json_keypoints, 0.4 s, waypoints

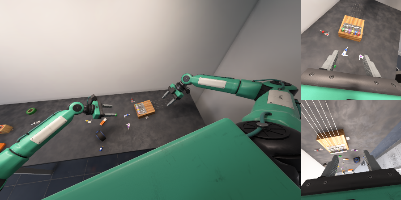R 499 -308 179, 0 64 -77, -100 1 0, 66. L 576 78 162, 5 -76 -65, -100 -7 0, 66. Base. Head -22 51. Camera 125 -30 759, 57 -23 -78, -38 -93 0
{"right": {"points": [498.5, -384.6, 271.9, 542.0, -308.8, 179.1, 455.8, -307.9, 179.4]}, "left": {"points": [569.7, 169.6, 239.1, 533.2, 75.3, 161.6, 618.6, 81.1, 161.6]}, "base": [0.0, 0.0, 0.000], "head": [-0.386, 0.898]}

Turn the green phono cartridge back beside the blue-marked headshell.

{"done": true}
